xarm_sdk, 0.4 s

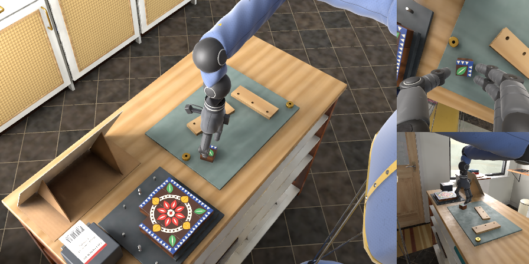R 606 -174 81, 4 4 -100, 0 -100 -4, 53, tips 0 -39 176, 15 37 178, -15 37 178. Base. Camera 396 609 1189, 18 -58 -79, -95 -31 1
arm.set_servo_cartesian([605.7, -174.4, 81.0, -177.9, -2.5, 0.0])
arm.set_gripper_position(296)
arm.move_thumb(0.0, -38.5, 176.2)
arm.move_index(15.2, 37.0, 177.7)
arm.move_middle(-15.2, 37.0, 177.9)
base.move(0.0, 0.0, 0.0)

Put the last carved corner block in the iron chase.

arm.set_servo_cartesian([605.6, -175.4, 77.4, -180.2, -0.3, -0.9])
arm.set_gripper_position(295)
arm.move_thumb(0.0, -38.7, 176.3)
arm.move_index(15.2, 36.4, 177.9)
arm.move_middle(-15.2, 37.3, 178.0)
base.move(0.1, 0.1, 0.0)
